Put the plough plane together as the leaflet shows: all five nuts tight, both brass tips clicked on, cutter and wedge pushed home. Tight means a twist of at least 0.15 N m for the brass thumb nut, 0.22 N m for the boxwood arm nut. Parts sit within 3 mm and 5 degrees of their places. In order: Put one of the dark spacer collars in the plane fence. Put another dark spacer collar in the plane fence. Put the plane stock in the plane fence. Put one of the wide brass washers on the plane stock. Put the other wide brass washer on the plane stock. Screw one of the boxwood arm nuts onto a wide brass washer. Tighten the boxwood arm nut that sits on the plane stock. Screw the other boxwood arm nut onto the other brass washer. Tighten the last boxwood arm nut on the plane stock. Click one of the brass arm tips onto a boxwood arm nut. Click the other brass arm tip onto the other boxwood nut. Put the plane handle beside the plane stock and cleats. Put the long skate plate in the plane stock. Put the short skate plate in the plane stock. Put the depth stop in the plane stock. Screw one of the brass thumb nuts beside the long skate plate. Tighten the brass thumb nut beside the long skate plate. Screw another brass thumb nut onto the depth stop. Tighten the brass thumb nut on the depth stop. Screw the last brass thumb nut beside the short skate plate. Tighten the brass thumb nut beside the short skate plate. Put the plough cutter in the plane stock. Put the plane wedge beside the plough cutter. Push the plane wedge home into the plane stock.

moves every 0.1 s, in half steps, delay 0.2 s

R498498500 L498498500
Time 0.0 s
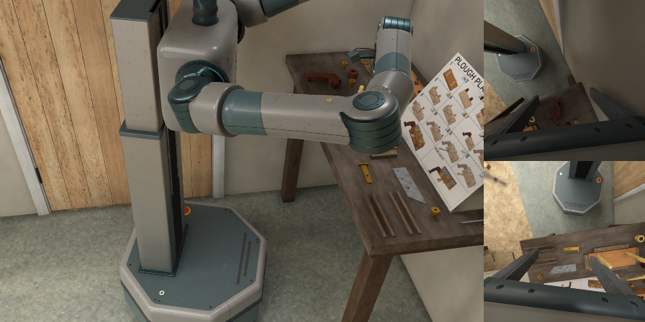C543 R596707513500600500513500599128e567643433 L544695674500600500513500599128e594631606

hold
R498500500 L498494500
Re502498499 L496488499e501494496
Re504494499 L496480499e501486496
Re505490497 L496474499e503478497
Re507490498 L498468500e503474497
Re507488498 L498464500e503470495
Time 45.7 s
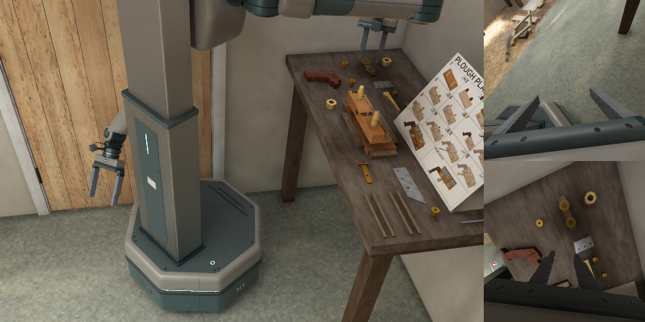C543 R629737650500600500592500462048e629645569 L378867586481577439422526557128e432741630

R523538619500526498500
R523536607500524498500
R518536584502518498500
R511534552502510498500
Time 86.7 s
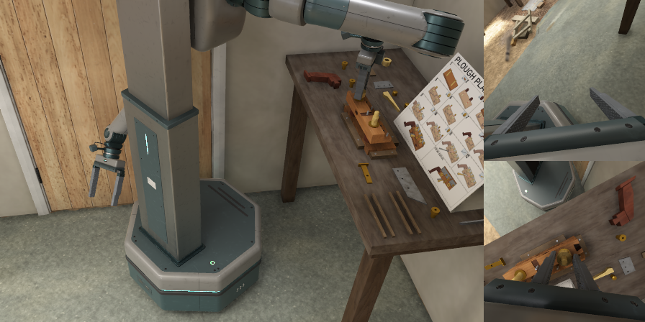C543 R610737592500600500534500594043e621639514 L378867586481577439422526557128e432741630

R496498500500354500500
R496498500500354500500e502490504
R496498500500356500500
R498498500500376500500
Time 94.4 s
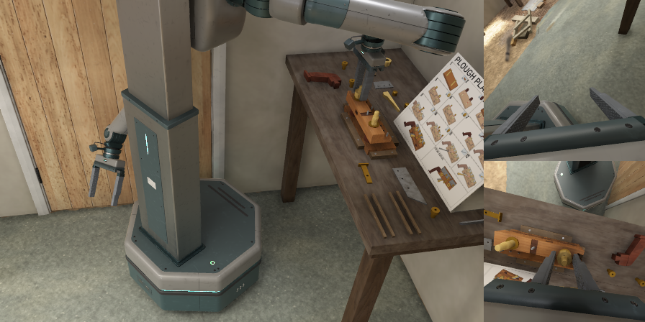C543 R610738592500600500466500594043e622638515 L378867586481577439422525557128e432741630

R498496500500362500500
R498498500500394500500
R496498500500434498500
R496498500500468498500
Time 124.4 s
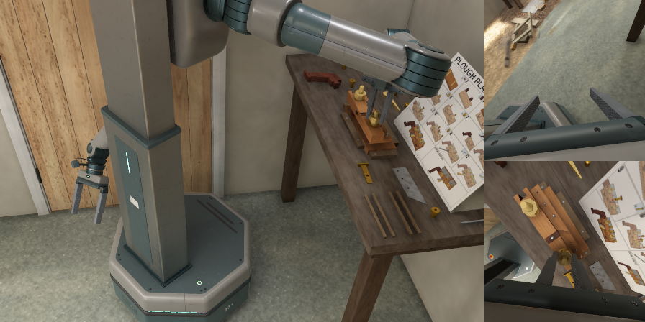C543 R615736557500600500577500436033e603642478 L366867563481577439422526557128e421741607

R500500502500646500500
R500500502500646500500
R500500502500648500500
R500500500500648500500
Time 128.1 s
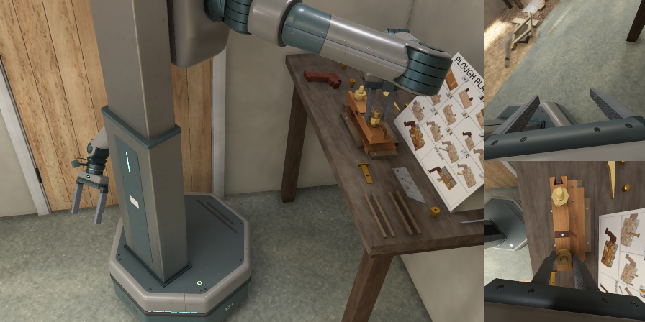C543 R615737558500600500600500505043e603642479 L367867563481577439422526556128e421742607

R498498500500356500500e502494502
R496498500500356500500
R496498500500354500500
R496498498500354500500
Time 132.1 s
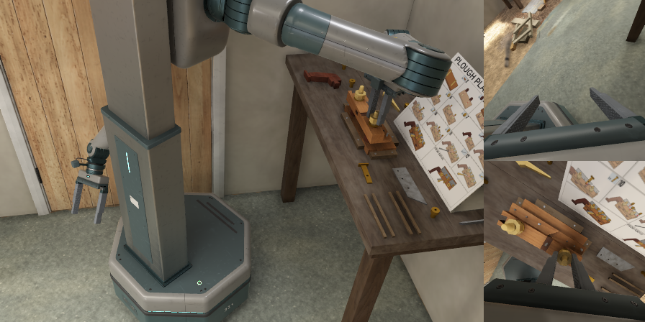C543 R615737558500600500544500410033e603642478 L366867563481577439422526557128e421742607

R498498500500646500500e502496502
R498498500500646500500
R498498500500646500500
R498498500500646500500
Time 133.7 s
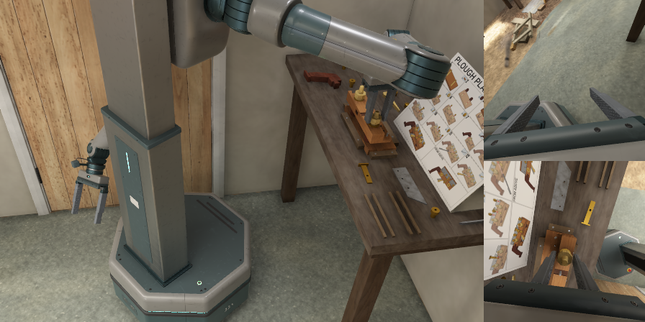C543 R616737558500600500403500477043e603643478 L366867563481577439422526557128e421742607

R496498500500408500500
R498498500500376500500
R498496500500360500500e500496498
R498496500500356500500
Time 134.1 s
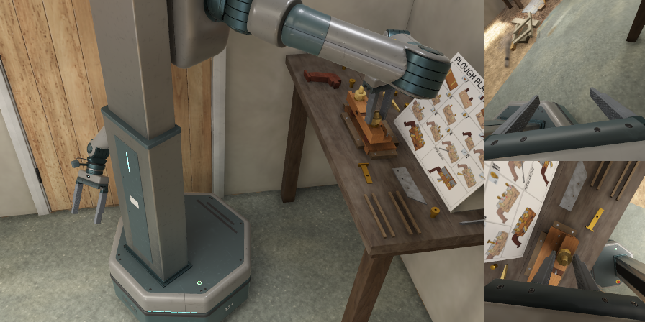C543 R615738558500600500414500449043e603643478 L366867563481577439422526557128e421742607

R498496500502356500500
R496498500500356500500
R498498500500356500500e502492500
R498498500500354500500
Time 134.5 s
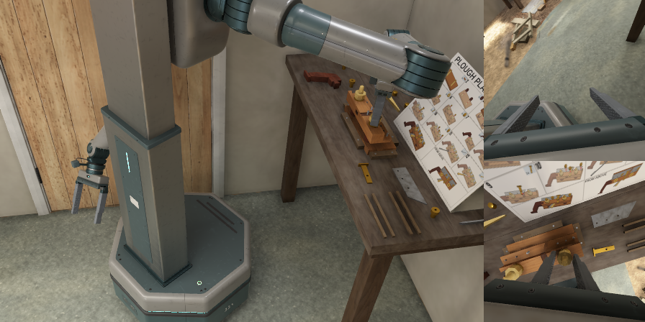C543 R615737558500600500479500402043e603643479 L366867563481577439422526556128e421742607

R498498500502354500500
R498498500502354500500
R498498500500356500500
R498496500500356500500
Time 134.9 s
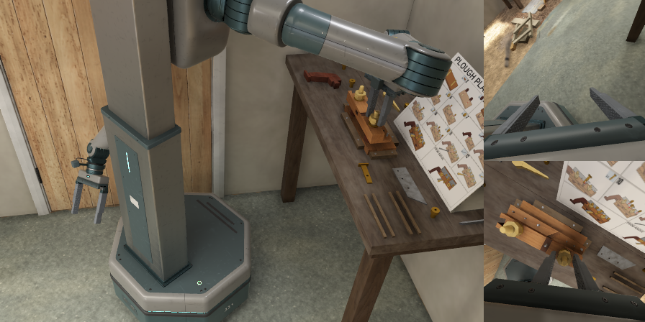C543 R615737558500600500559500419043e603642479 L366867563481577439422526557128e421742607

R498496500500356500500e502494502
R496498500500354500500
R496498500500354500500
R496498500500354500500
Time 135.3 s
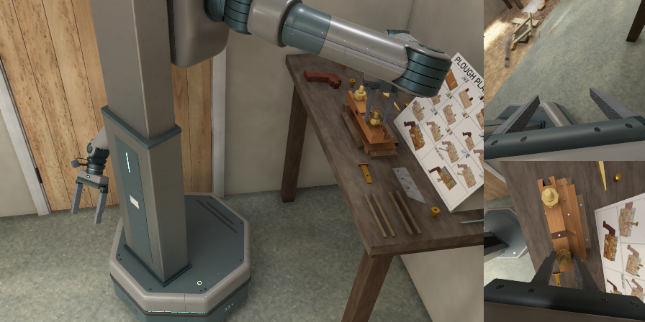C543 R616737558500600500599500489043e603642479 L366867563481577439422526557128e421742607

R498498500500356500500
R498498500500356500500e502494502
R498498500500356500500
R498496500500356500500
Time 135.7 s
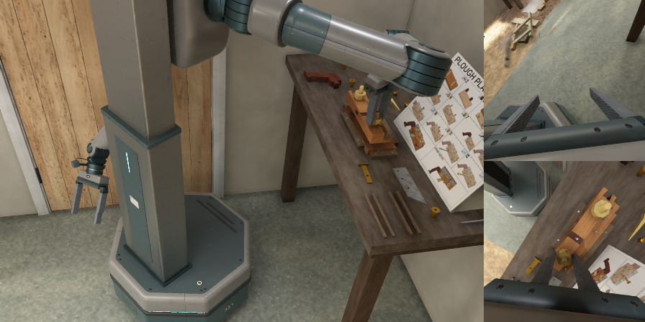C543 R615738558500600500574500567043e603642479 L366867563481577439422526557128e421742607

R498496500500356500500
R498496500500354500500
R496498500500354500500
R496498500500354500500e502494502
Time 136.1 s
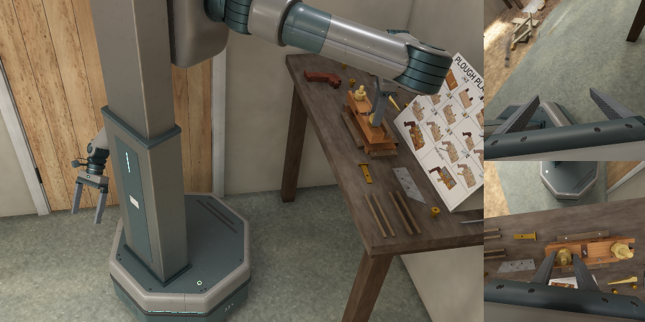C543 R615737558500600500501500600043e604641479 L366867563481577439422526557128e421742607

R498498500500362500500
R498498500500396500500
R498498500500434500500
hold
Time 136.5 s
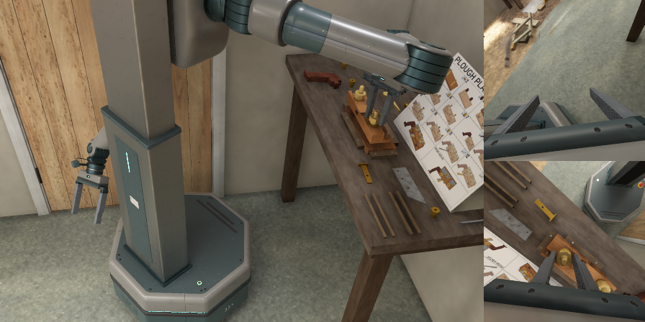C543 R615737558500600500427500569043e604641479 L366867563481577439422526556128e421742607

hold
hold
hold
R496498500500500500460
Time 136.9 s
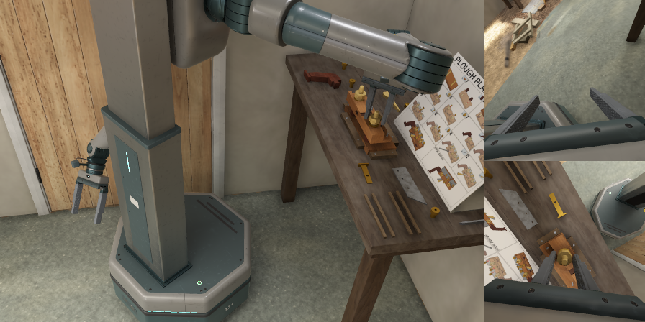C543 R615737558500600500415500553043e604641479 L366867563481577439422526557128e421742607

R496498500500500500460
R496498500500500500460
hold
R498498500500506500500
R498498500500546500500
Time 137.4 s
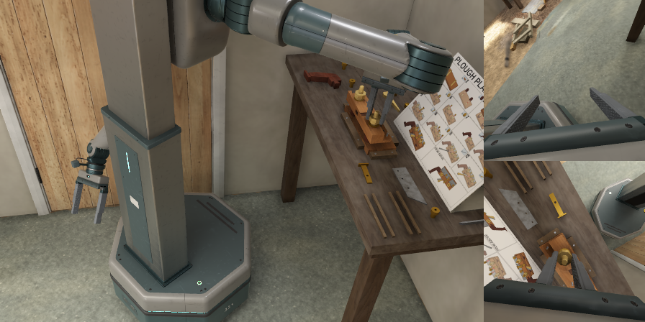C543 R615737558500600500415500553033e604641479 L366867563481577439422526557128e421742607

R498498500500590500500
R498498500500626500500
R496498500500640500500
R496498500500644500500e500498500
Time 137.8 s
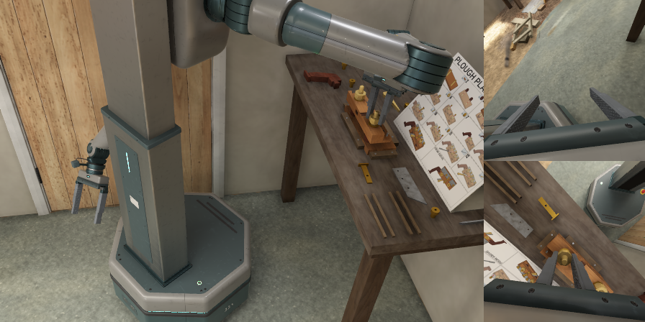C543 R615738558500600500435500576033e604641479 L366867563481577439422526557128e421742607

R496498500500644500500
R496498500500644500500
R496498500500644500500
R496498500500646500500
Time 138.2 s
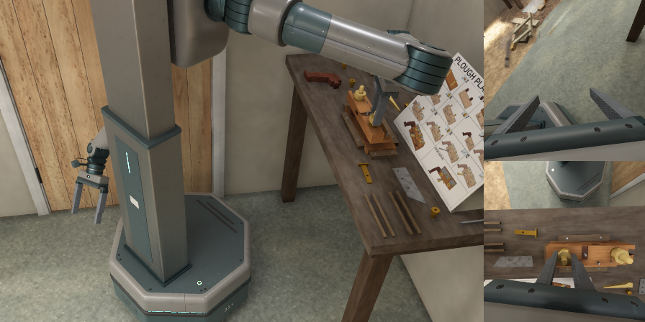C543 R615738558500600500512500599033e603641479 L366867563481577439422525556128e421742607

R498498500500646500500
R498498500500646500500e502496502
R498498502500644500500
R498498502500644500500
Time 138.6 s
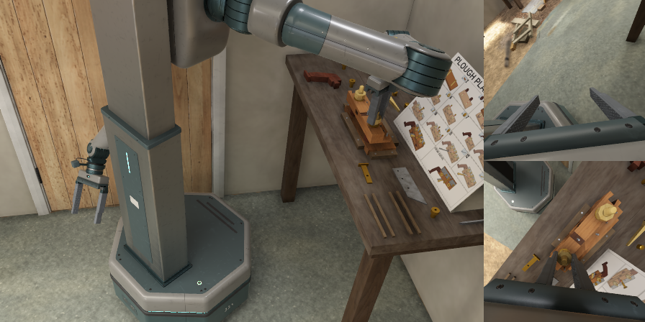C543 R615738557500600500582500558033e603642478 L366867563481577439422525557128e421741607

R498498502500644500500
R498498502500646500500
R498498502500646500500
R498498502500646500500
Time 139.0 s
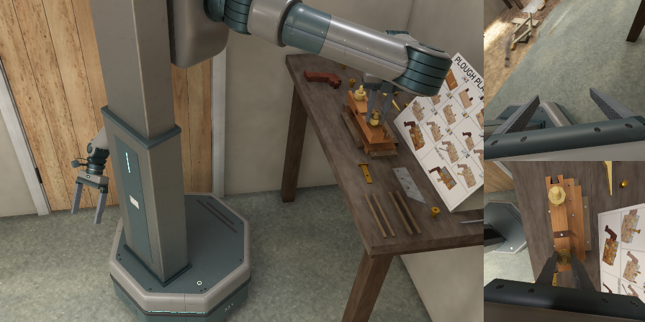C543 R615738557500600500598500479033e603642479 L366867563481577439422526557128e421742607

R498498502500646500500
R498498500500646500500e500498498
R500498500500644500500
R500498500500644500500
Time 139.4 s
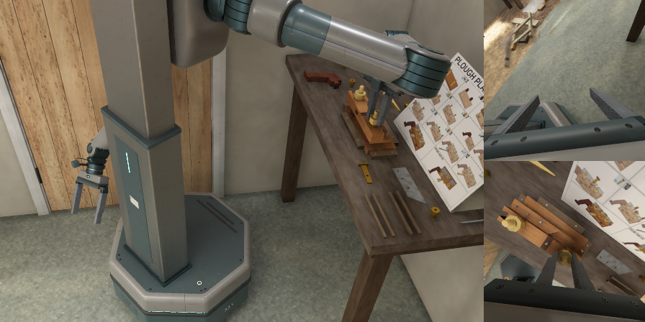C543 R615738558500600500549500413033e603643478 L366867563481577439422526557128e421742607

R498498500500646500500
R498498500500646500500
R498498500500646500500
R498498500500644500500e500498498
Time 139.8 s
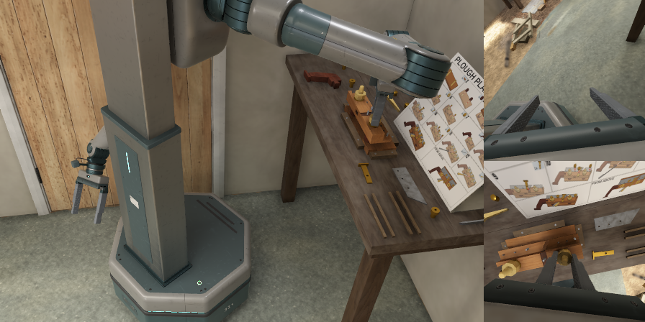C543 R615738558500600500469500405033e603643479 L366867563481577439422526556128e421742607

R498498500500638500500
R498498500500598500500
R498498500500554500500
hold
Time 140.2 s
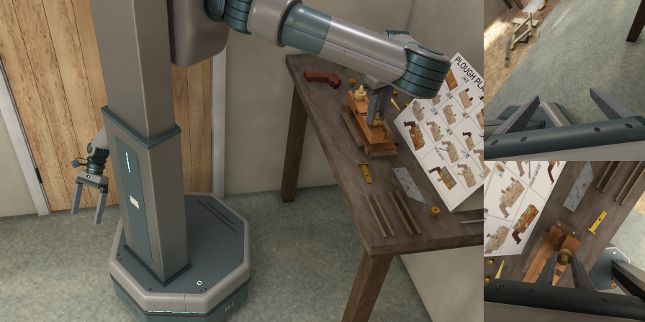C543 R615738558500600500410500457033e603643479 L366867563481577439422526556128e421742607

hold
hold
hold
R498498500500500500510
hold
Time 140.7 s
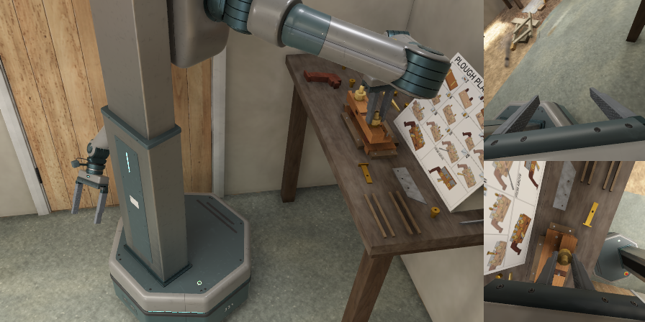C543 R615738558500600500404500471033e603644479 L366867563481577439422526557128e421742607

hold
hold
R496496500500476500500
R496496500500432500500
R498496500500390500500
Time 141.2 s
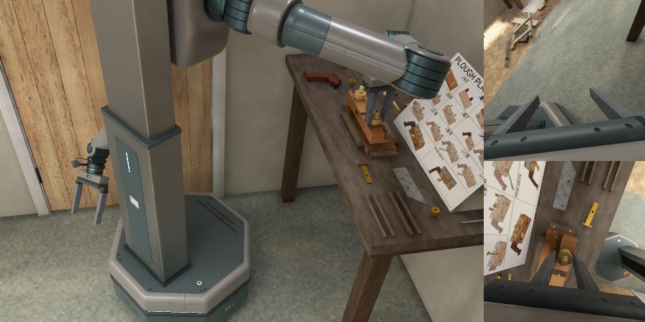C543 R615738558500600500404500471043e603644479 L366867563481577439422526557128e421742607

R498498500500366500500
R498498500502358500500e500494498
R498498500502356500500
R498496500502356498500
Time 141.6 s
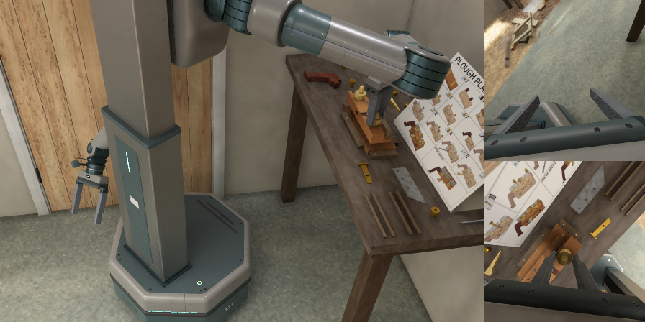C543 R615738558500600499430499428043e603644479 L366867563481577439422526557128e421742607

R496498500500354498500
R496498500500354500500
R498498500500354500500e502494502
R498498500500356500500
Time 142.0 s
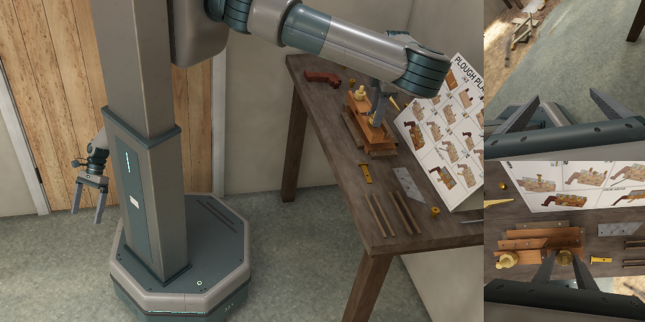C543 R615738558500600500506500400043e603643478 L366867563481577439422526557128e421742607

R498496500500356500500
R498498500500356500500
R498498500500356500500
R498498500500354500500
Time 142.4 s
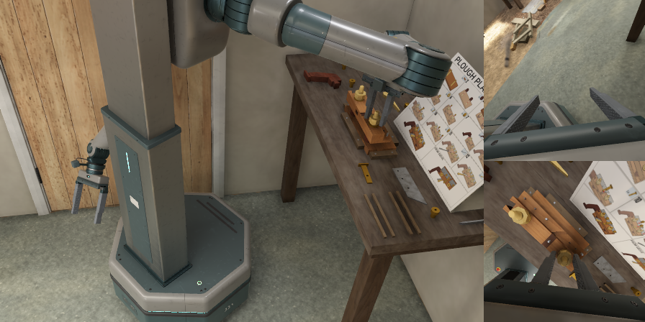C543 R615738558500600500578500438043e603642479 L366867563481577439422526557128e421742607

R498498500500354500500e502490500
R496496500500354500500
R496496500500356500500
R496498500500356500500
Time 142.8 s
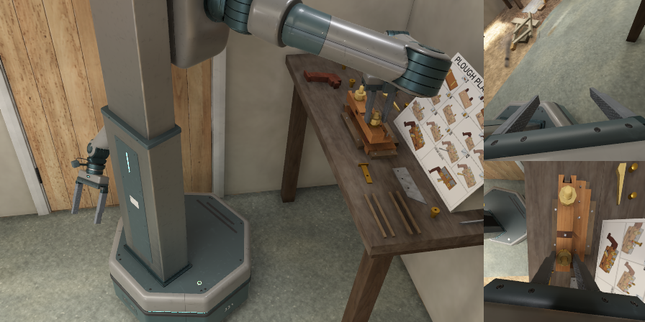C543 R615738558500600500599500516043e603642479 L367867563481577439422526556128e421742607

R498498498500356500500
R498498498500354500500
R498498500500354500500
R498498500500356500500e502494502
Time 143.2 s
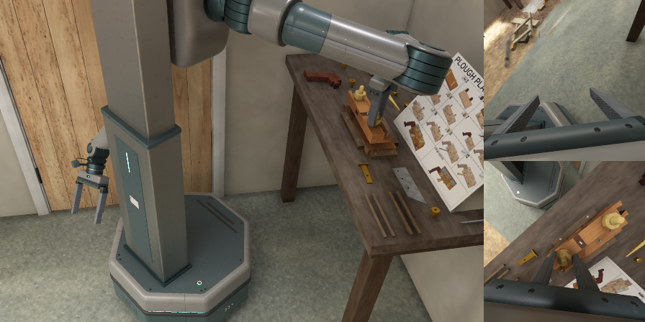C543 R615738558500600500554500584043e604642479 L366867563481577439422526557128e421742607

R498498500500356500500
R498496500500356500500
R496498500500354500500
R498496500500376500500
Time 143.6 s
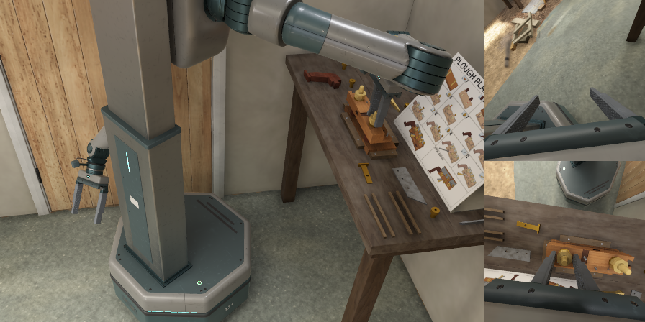C543 R615738558500600500474500597043e604641479 L366867563481577439422526556128e421741607

R498498500500414500500
R498498500500454500500
R496498500500480500500
hold
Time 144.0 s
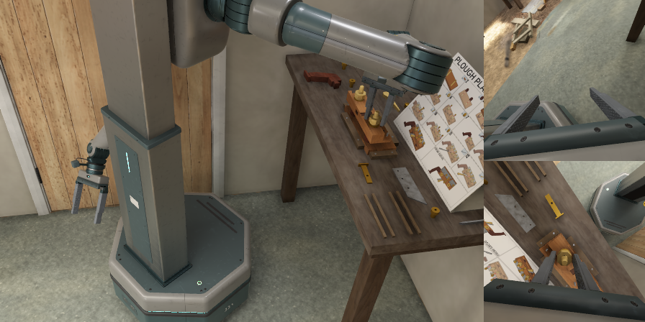C543 R615738558500600500417500555043e604641479 L366867563481577439422526557128e421741607

hold
hold
R498498500500500498460
R498498500500500498460
